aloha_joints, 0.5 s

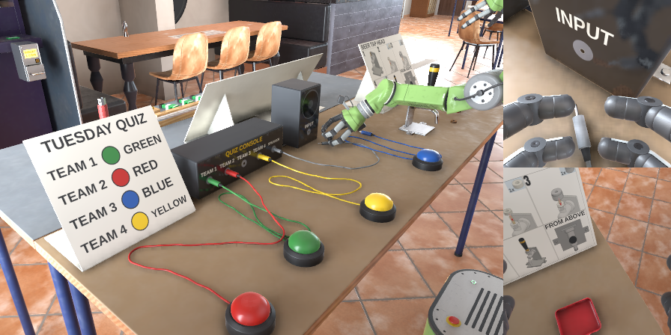R joints 52 -14 71 91 151 133 -153, 437 -522 356, 64 -30 -71, -43 -90 0, 126, tips 18 -74 147, 18 74 147, -18 74 147, -18 -74 147. L joints -13 -5 52 36 -27 -62 171, 660 208 22, 63 42 -65, 56 -83 0, 20, tips 18 20 130, 18 -17 130, -18 -17 130, -18 17 130. Torso joints 734. Base. Camera 16 1352 546, 58 -68 -44, -76 -65 0
[-0.222, -0.084, 0.900, 0.623, -0.470, -1.080, 2.986, 0.16, 0.018, 0.020, 0.130, 0.018, -0.017, 0.130, -0.018, -0.017, 0.130, -0.018, 0.017, 0.130, 0.908, -0.237, 1.234, 1.582, 2.629, 2.314, -2.669, 1.00, 0.018, -0.074, 0.147, 0.018, 0.074, 0.147, -0.018, 0.074, 0.147, -0.018, -0.074, 0.147, 0.734, 0.000, 0.000, 0.000]

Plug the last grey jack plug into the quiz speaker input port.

[-0.221, -0.078, 0.885, 0.618, -0.478, -1.067, 2.990, 0.15, 0.018, 0.018, 0.131, 0.018, -0.017, 0.131, -0.018, -0.009, 0.133, -0.018, 0.010, 0.132, 0.908, -0.237, 1.234, 1.581, 2.630, 2.313, -2.669, 1.00, 0.018, -0.074, 0.147, 0.018, 0.074, 0.147, -0.018, 0.074, 0.147, -0.018, -0.074, 0.147, 0.734, 0.000, 0.000, 0.000]
